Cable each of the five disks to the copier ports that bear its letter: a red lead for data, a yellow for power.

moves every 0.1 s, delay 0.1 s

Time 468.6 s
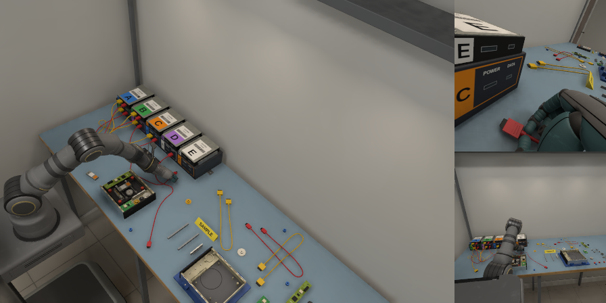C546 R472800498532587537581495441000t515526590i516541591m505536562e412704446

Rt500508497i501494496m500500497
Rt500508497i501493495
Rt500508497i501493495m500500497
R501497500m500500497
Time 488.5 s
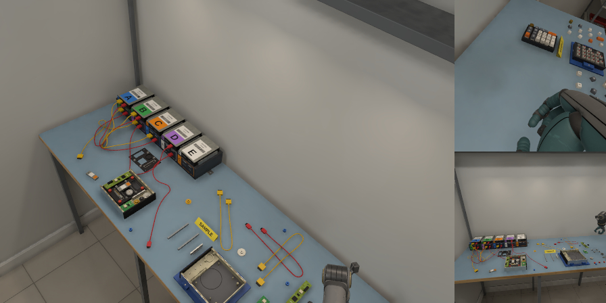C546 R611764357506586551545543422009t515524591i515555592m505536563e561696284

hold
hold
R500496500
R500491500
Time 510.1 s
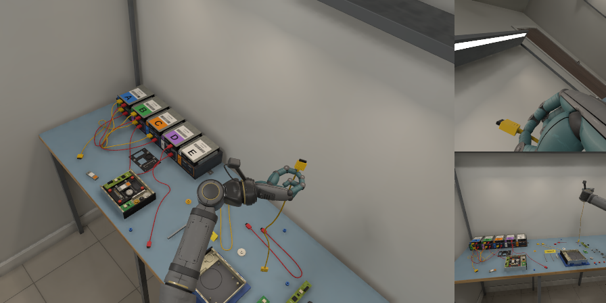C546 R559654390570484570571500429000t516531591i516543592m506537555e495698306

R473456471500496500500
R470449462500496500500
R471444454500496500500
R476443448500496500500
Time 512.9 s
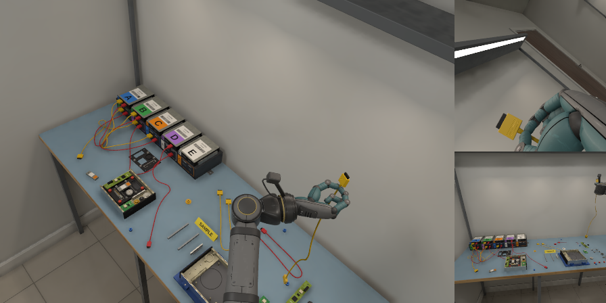C546 R577646374570484569570500429000t516531591i516543592m506537555e522679285

R473511522e489510522
R477508517e490508518
R482505512e492506513
R489503508
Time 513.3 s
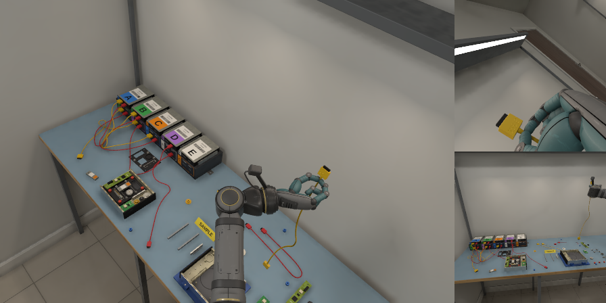C546 R569650381570484569570500429000t516531591i516543592m506537555e519683292

hold
hold
R500500500
hold
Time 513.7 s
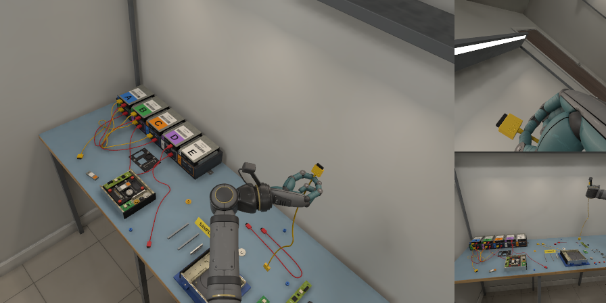C546 R567650382570484569570500429000t516531591i516543592m506537555e518684294

hold
hold
hold
hold
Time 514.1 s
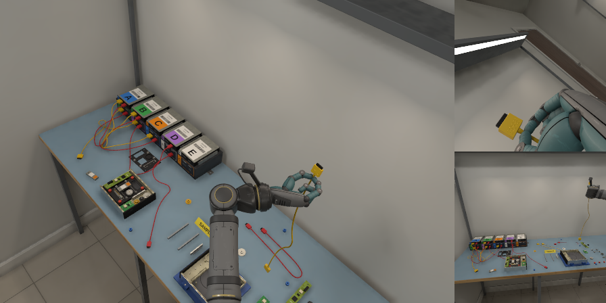C546 R567650383570484569570500429000t516531591i516543592m506537555e518684294

hold
hold
hold
hold
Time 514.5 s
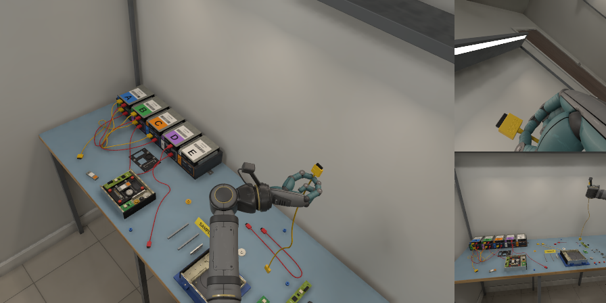C546 R567650383570484569570500429000t516531591i516543592m506537555e518684294

B500501500
B500504500
B500510500
B500517500
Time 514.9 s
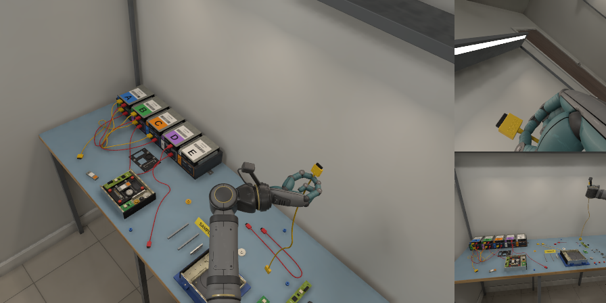C546 R566650383570484569570500429000t516531591i516543592m506537555e518684295

B501524500
B501529500
B501535501
B500540501
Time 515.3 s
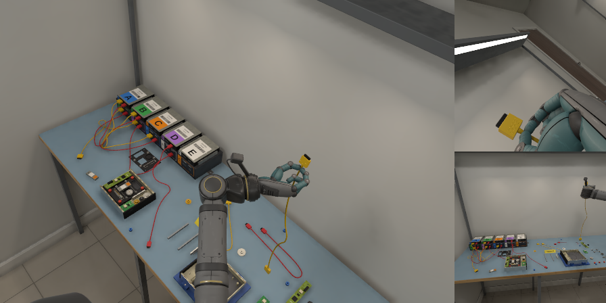C546 R559650390570484569570500429000t516531591i516543592m506537555e512684301

B501546501
B501550500
B501555500
B501559500
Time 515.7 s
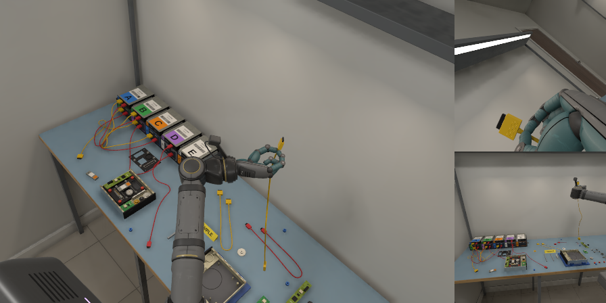C546 R546650404570484570570500429000t516531591i516543592m506537555e499684313

B501564501
B501568501
B501571501
B502573500
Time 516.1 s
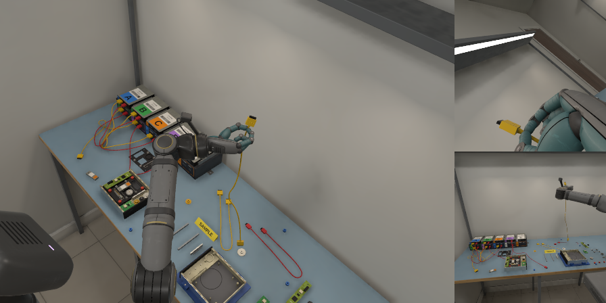C546 R528650422570484570571500429000t516531591i516543592m506537555e482684331

B502576500
B501578501
B501580501
B501580501
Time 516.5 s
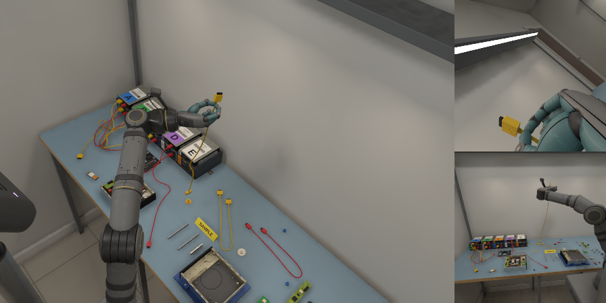C546 R506650444570484570571500429000t516531591i516543592m506537555e461684353

B502581500
B502581501
B502580501
B501579501
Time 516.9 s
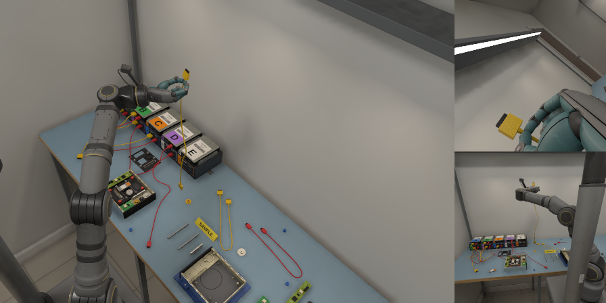C546 R483650467570484570571500429000t516531591i516543592m506537555e438684376

B501578500
B501577500
B502574501
B501571501
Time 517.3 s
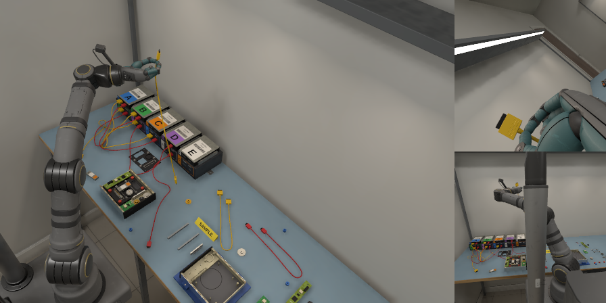C546 R461650489570484570571500430000t516531591i516543592m506537555e416684398

B501567501
B501564500
B501560501
B501556500
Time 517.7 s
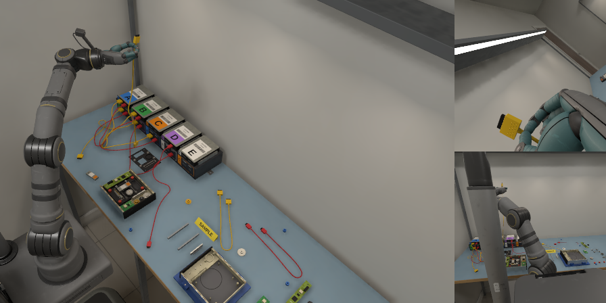C546 R442650508569484570571500430000t516531591i516543592m506537555e396684417

B501551501
B501546500
B501541501
B501535500
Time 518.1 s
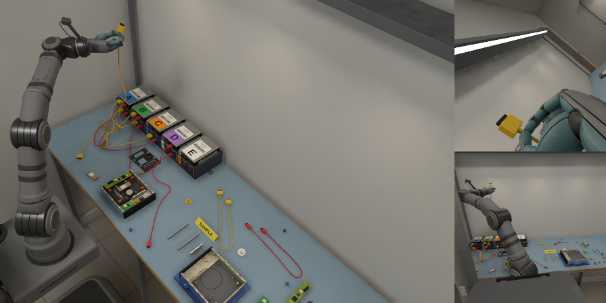C546 R428650523569484570571500430000t516531591i516543592m506537555e381684432

B501529500
B500523500
B500518500
B500512500
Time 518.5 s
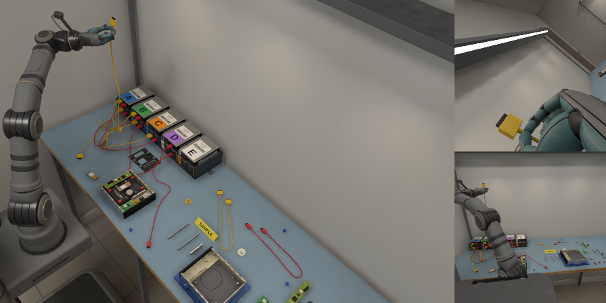C546 R420650531569484570571500430000t516531591i516543592m506537555e373683441

hold
hold
hold
hold
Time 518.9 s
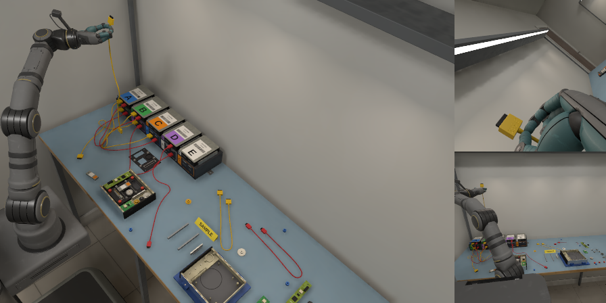C546 R418650532569484570571500430000t516531591i516543592m506537555e371683443

hold
hold
hold
hold
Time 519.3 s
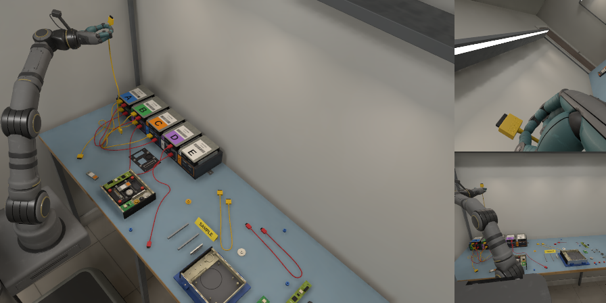C546 R418650532569484570571500430000t516531591i516543592m506537555e371684443

hold
hold
hold
hold
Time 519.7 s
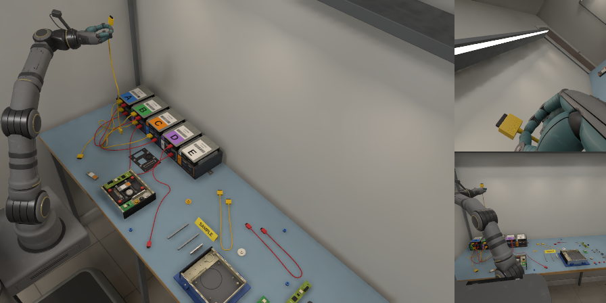C546 R418650532569484570571500430000t516531591i516543592m506537555e371684443

hold
R501500500
R501501502
R501502505
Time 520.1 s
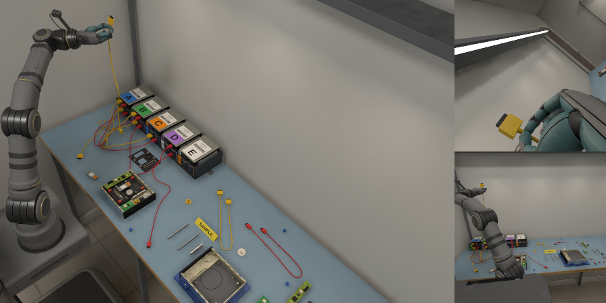C546 R418650532569484570571500430000t516531591i516543592m506537555e371684443

R500504509500499500500
R500506514
R500508518501498501500
R499510523501498501500
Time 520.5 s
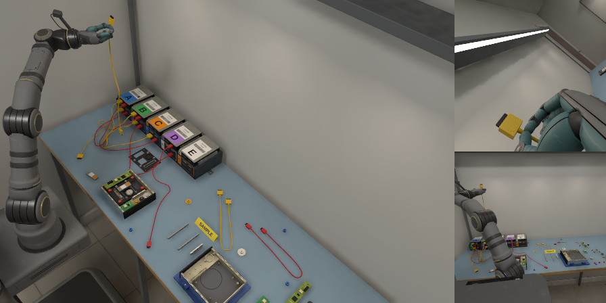C546 R418652536569484571572500430000t516531591i516543592m506537555e370686447

R499512527501497501500
R499513530501497501500
R498515532501497501500
R499518531501497501500
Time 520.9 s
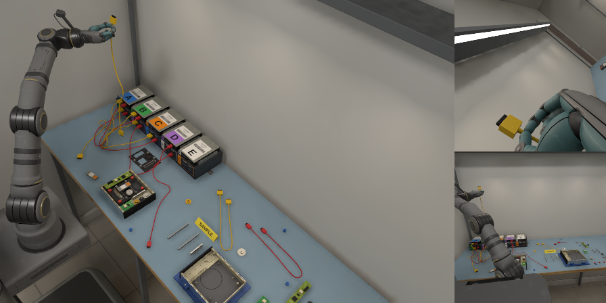C546 R417655543567484572573501432000t516531591i516543592m506537555e370690453

R499525523i501495497
R500531514
R498535504
R496535498
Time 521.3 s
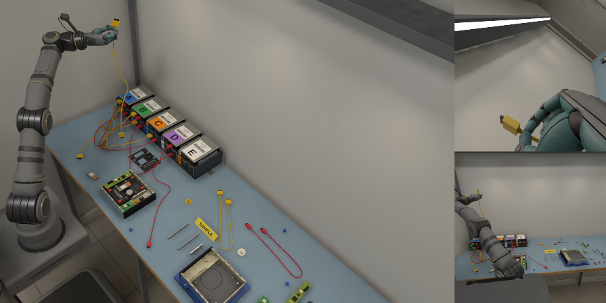C546 R416663551566484574575502434000t516531591i516543592m506537555e370697460

R491535493
R486533489
R484531485t499506497i501494497m500500499
R483529481i501495497
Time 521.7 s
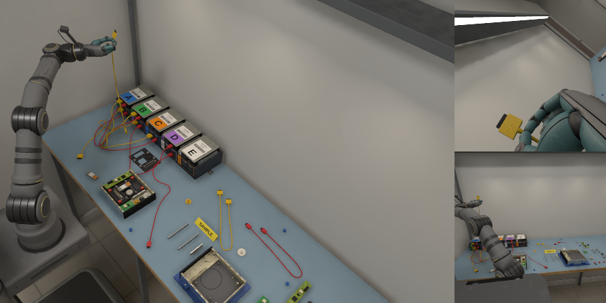C546 R413673549565484574575502434000t516531591i516543592m506537555e370692455

R482532476i501494497
R481537471t500507496i502493496m500500499
R483543464t500508496
R487548458t500509495i502492495
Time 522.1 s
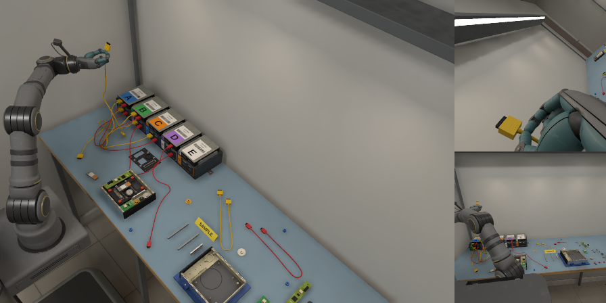C546 R407683542565484574575502434000t516531591i516543592m506537554e368687449

R493550454
R499552451
R505552451
R511552451
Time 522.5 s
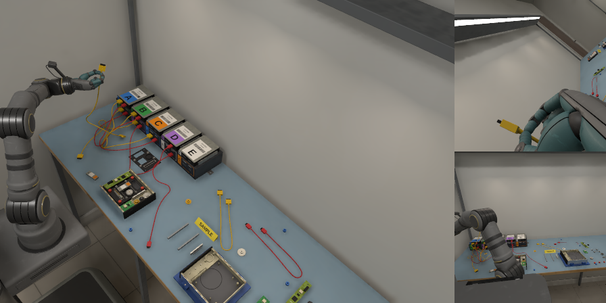C546 R405698529565484574575502434000t516531591i516543592m506537553e368682441

R516552452
R519553453
R523553455
R526552457
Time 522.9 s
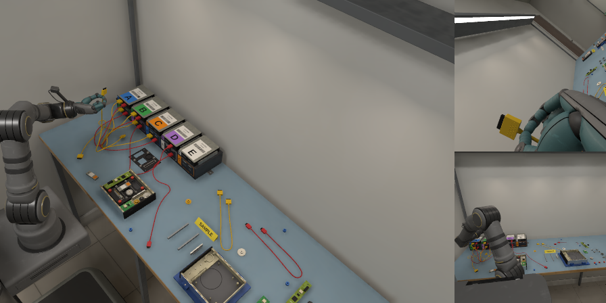C546 R408714515565484574576502434000t516531591i516543592m506537553e369680435

R529552459
R531552460
R533553462
R536552465499501502500
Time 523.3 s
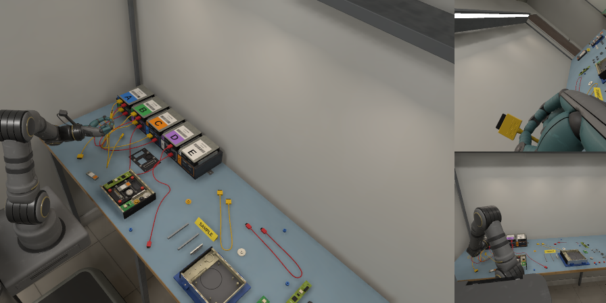C546 R417730503565484574575502434000t516531591i516543592m506537553e370680435

R538552468496501505500
R539551471492501508500
R539549474487501513500
R539546478482500518500
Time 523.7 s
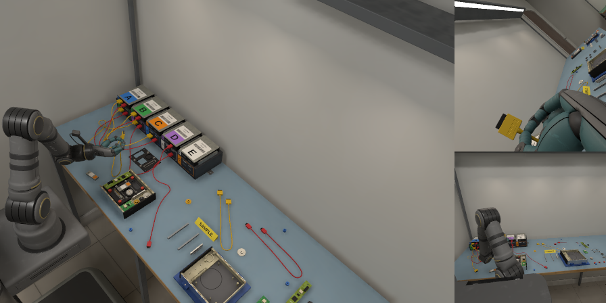C546 R427746493566490574575503434000t516531591i516543592m506537553e373683441

R538543482478500522500
R537541485476500524500
R536539489475500526500
R536538493474500526500
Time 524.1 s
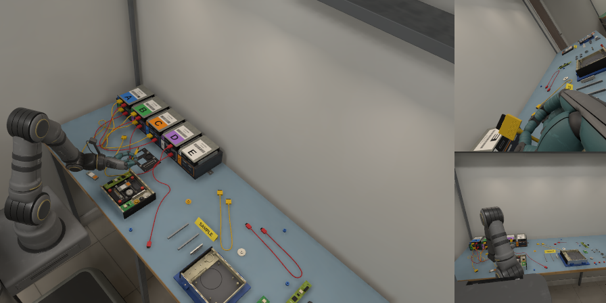C546 R439760488565520573574504433000t516531591i516543592m506537553e377682440

R536537496473500527500
R537536499473500527500
R537535503473500527500
R539535507473498526500e519513518
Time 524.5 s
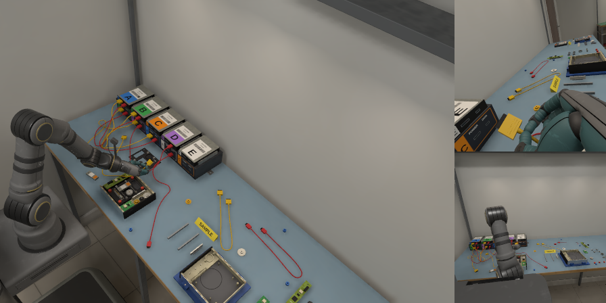C546 R449773486556556562572505431000t516531591i516543592m506537553e381682438

R539533512473494522500
R540531516474489517500
R538527518477484510500
R537524518480482505500
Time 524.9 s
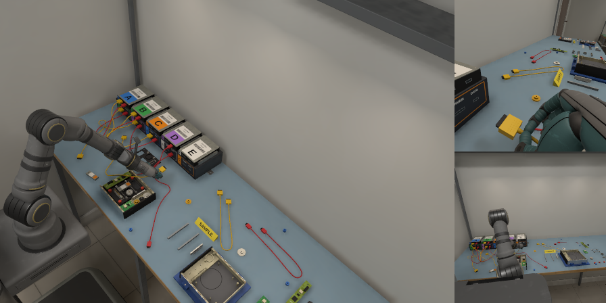C546 R461784489537581545574503433000t516531591i516543592m506537553e388686444

R532519518486483501500
R527514518490485499500
R522510516495489498500
R517506514497493498500t500508496i502493496m500501499
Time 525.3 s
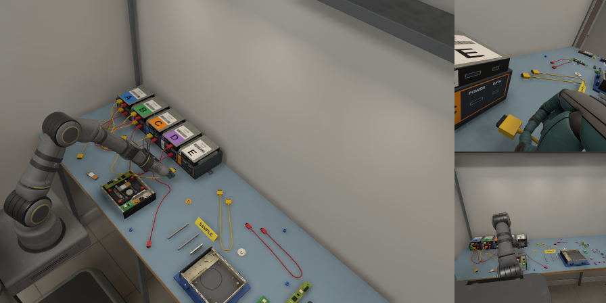C546 R470790494528588538585495447000t516531591i516543592m506537553e395693450

R512504510499496498500t499505497i501495497
R508502507i501496497m500500501
hold
hold
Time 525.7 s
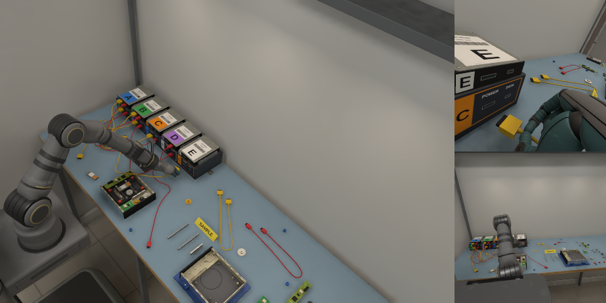C546 R473791497528588537587493451000t516531591i516543592m506538553e397697452

hold
Rm500500501
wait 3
Rt499504498
hold
R500500500
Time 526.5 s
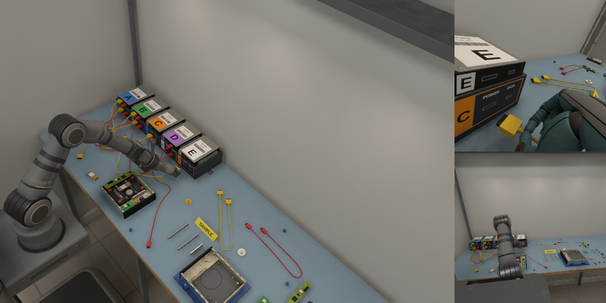C546 R474791497528588537587493451000t516531591i516543592m506538555e397697452

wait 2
R501499501
R503499503
R507499506
R509499508
R510499508
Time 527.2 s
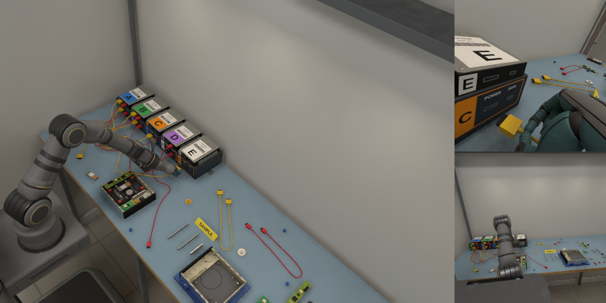C546 R474791498528588537587493451000t516531591i516543592m506538555e398697452

R508499507
hold
hold
hold
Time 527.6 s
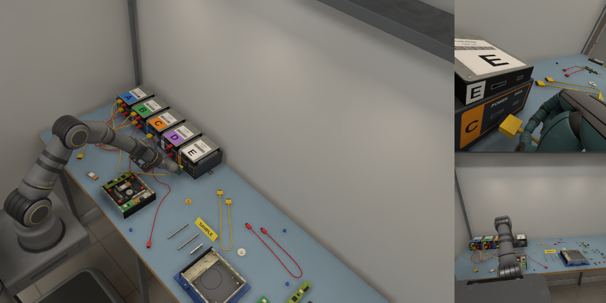C546 R477791500528588537587493451000t516531591i516543592m506538555e399699453

R501500500
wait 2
R501500500
R502500501
R503500502
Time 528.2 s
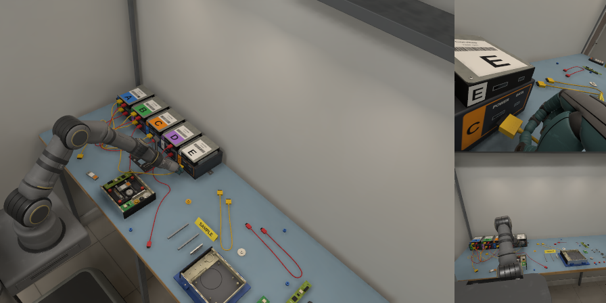C546 R477791501528588537587492451000t516531591i516543592m506538555e400699453

R504500502
R504500502
R504500502
hold
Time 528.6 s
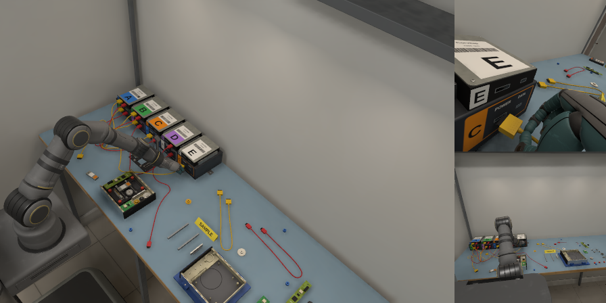C546 R478791501528588537587493451000t516531591i516543592m506538555e400700453

R502499502500502500500
R501499501500507500500
R500499501500513500500
R499500501500517500500
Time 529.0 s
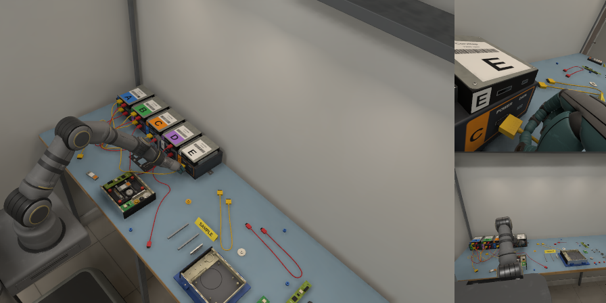C546 R479791502530588536585492449000t516531591i516543592m506538555e401701454

R498500502500519500500
R497500504500518500500t499505497
R497500505500516500500t499504498
R498500506500511500500t499505497i501495497
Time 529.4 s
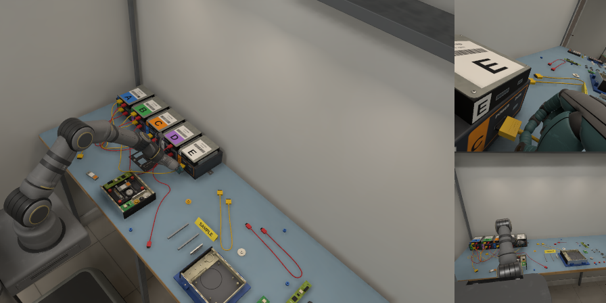C546 R478791502536588530574492434000t516531591i516543592m506538555e402704456

R499500506t499506497i501494497m500500499
R501500506t500507496
R501500505501499500500i502492496
Rt500508496i502492495m500500499
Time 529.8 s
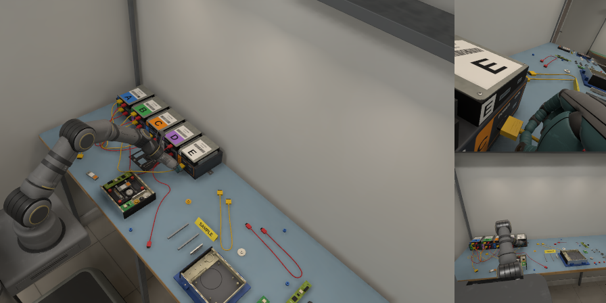C546 R478791503538588527569492428000t516532591i516543592m506538554e402706458

hold
R502500504500499500500
hold
hold
hold
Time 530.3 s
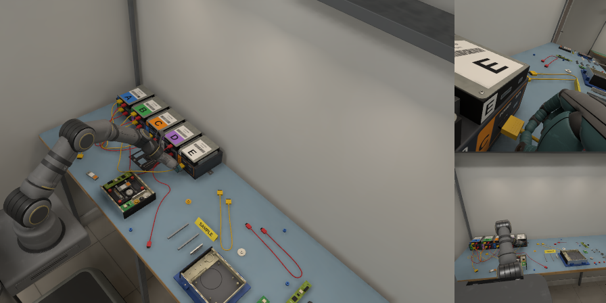C546 R477791504538588528570493429000t516532591i516543592m506538553e402706458

R503500504t500510495i502490494
R503501505t501513493i503487492
R505501507t501513492i503487491
R506501508t501513492
R507501509
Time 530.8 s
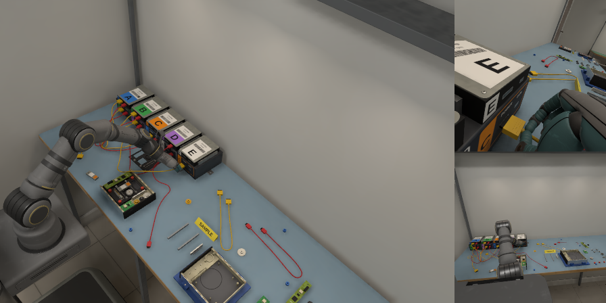C546 R478791504538588528570493429000t516532591i516543592m506538553e402707458

hold
R506501508
hold
R506501506
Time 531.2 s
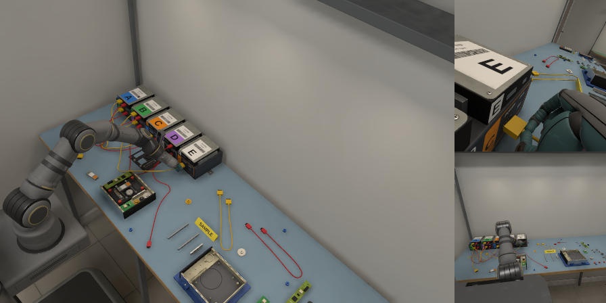C546 R478791505538588528570493429000t516532590i516543591m506538553e402708458

hold
hold
hold
hold
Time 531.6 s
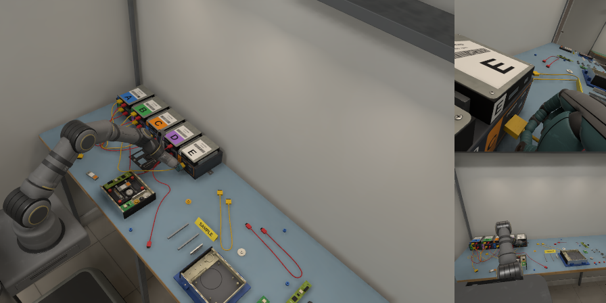C546 R478791505538588528570493429000t516532590i516543591m506538553e403708458

R506500504
R507500504
hold
R507500504
R506500504
hold
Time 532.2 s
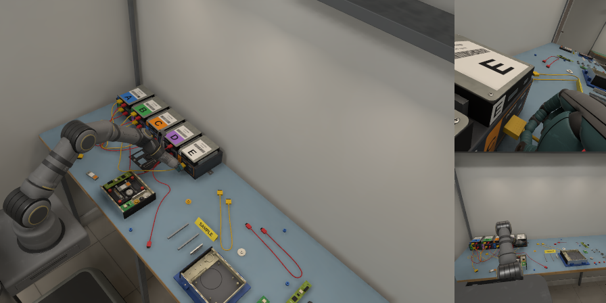C546 R479791505538588528570493429000t516532590i516543591m506538553e403708458

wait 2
R503500504
R502500503i503487492
R501500502t500509495i502492495m500500502
R501500502t499501498i500502498m500498504
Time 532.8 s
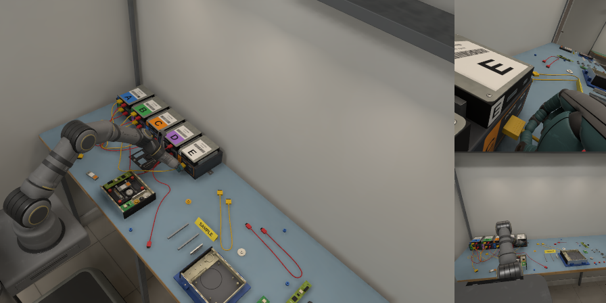C546 R479791505538588528570493429000t516532590i516543591m506538553e403708458

Rt499495500i499508500m499499508
R502499502t499494501i499509501
R499495498t500494501i499508501
R496489495t500496501i499503501m500500502
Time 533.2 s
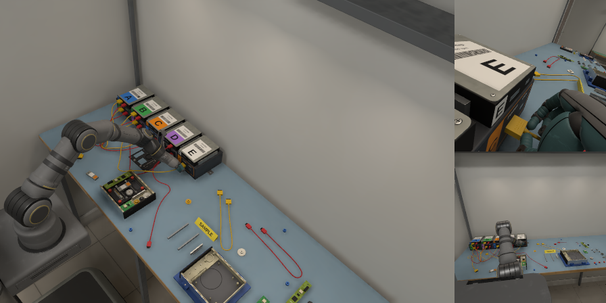C546 R479792505538588528570493429002t514529590i515551591m505536561e403708458

R492478492
R489469488t500497500i500501500m500500501
R487462486t500498500
R487462485
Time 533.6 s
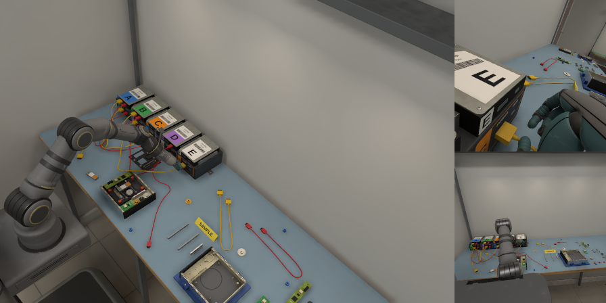C546 R477785503538588529570493429007t514525591i515554592m505536562e401703456

R489468488
R492477491
R495486494
hold
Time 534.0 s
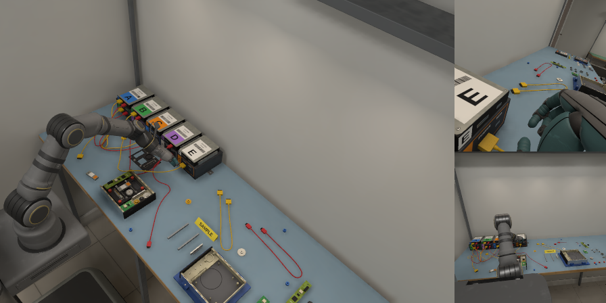C546 R473776500538588529570493429008t514524591i515554592m505536562e397695450

hold
hold
hold
R496500503500499500500
R490499506500497500500
